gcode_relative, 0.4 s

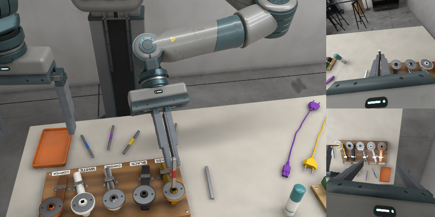R 729 -72 1049, 0 0 -100, 0 -100 0, 128. L 747 196 955, 79 19 -58, 23 -97 0, 6. Camera 1160 168 1456, -76 2 -65, 3 100 -1

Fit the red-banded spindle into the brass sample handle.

T2 G91 G1 X-0.1 Y0.8 Z-8.3 A0.2 B-0.2 C-0.2 S0.0
